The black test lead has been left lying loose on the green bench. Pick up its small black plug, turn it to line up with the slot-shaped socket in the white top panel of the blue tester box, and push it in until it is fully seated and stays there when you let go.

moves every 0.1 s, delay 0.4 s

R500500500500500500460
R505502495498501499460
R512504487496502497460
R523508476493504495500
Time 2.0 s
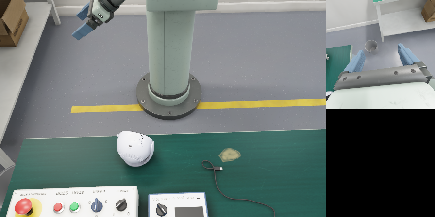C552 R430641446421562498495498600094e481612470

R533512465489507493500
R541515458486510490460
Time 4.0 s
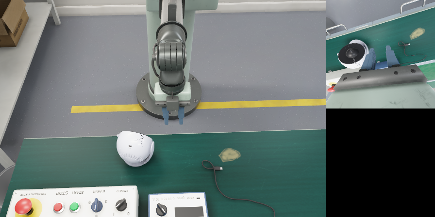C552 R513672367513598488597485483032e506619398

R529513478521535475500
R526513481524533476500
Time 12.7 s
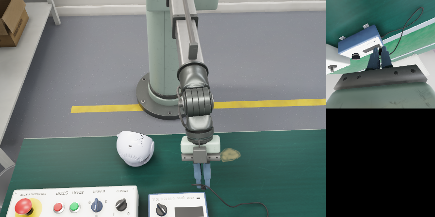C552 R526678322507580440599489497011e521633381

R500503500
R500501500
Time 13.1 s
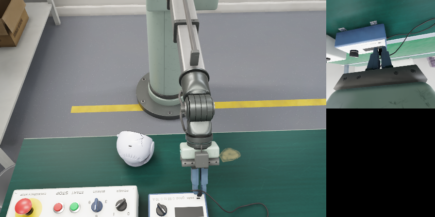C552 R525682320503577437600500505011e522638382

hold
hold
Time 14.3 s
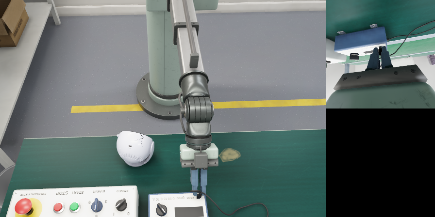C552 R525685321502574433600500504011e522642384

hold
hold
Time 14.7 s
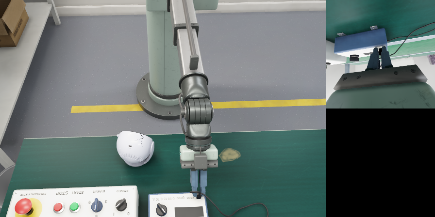C552 R525687321502574432600500504011e522644384

R500502500502500499500
R500500500
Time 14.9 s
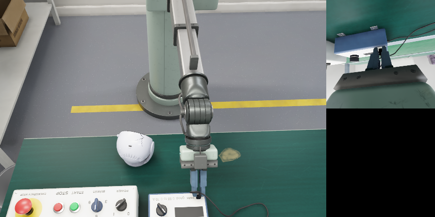C552 R525687321502573432600500504011e522645384

R500499500501500500500
R500499500500500500500
hold
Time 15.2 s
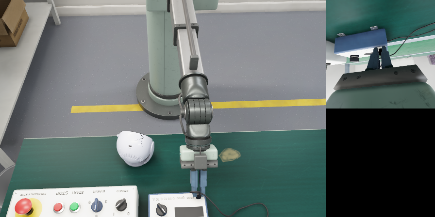C552 R525687321503574433600500504011e522644384

hold
hold
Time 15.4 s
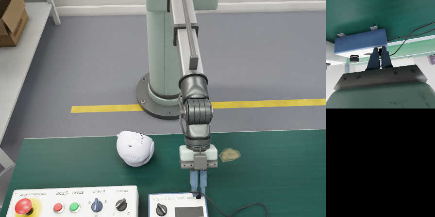C552 R525687321503574433600500504011e522644384

R500499500500500500523
hold
hold
R500499500
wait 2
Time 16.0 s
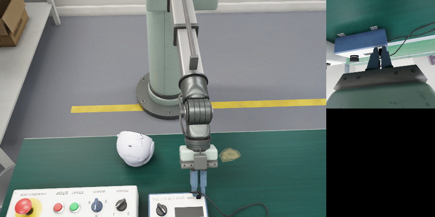C552 R525687321503574433600500504011e522644384

R500499501
R500495506
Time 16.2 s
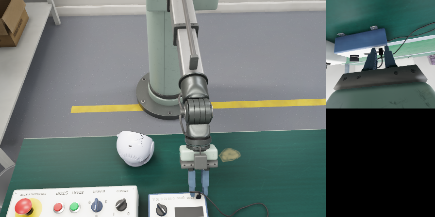C552 R525687321503574433600500504028e522644384

R500490513
R499481522
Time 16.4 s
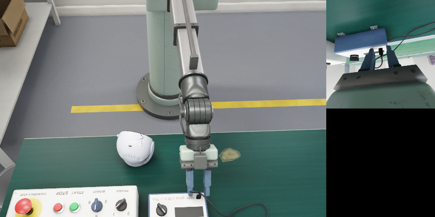C552 R525686321503574433600500504034e522644384

R499474528
R499470530
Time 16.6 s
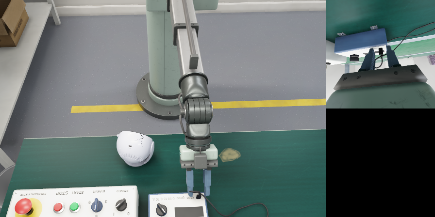C552 R525686321503574433600500504034e522644384

R499470528
R499476522
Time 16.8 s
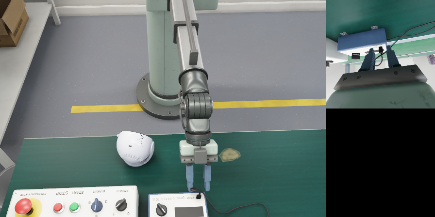C552 R525683324503574433600500504034e522642387

R500483515
R500492507
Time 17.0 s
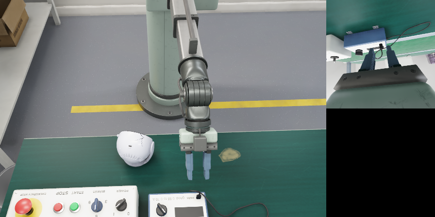C552 R524677331503574433600500504034e522637393

hold
hold
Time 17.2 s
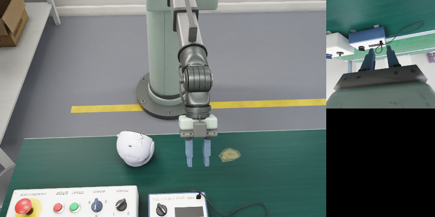C552 R524670337503574433600500504034e521629401

R500500500
hold
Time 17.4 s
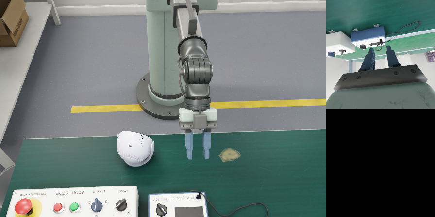C552 R524668339503574433600500504034e521628402

hold
hold
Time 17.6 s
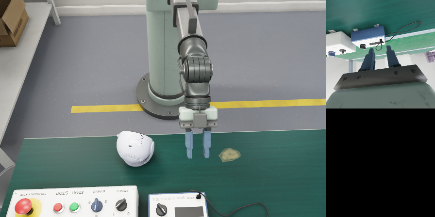C552 R524668339503574433600500504034e521627403

hold
hold
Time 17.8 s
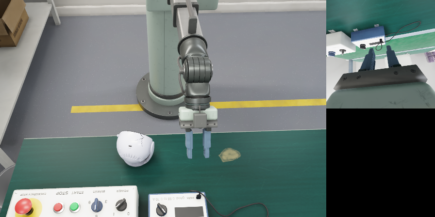C552 R524668339503574433600500504034e521627403

hold
hold
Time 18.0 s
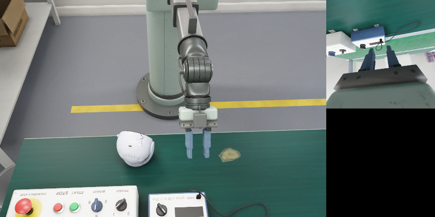C552 R524668339503574433600500504034e521627403

hold
hold
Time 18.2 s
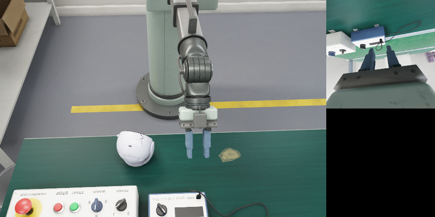C552 R524668339503574433600500504034e521627403

done
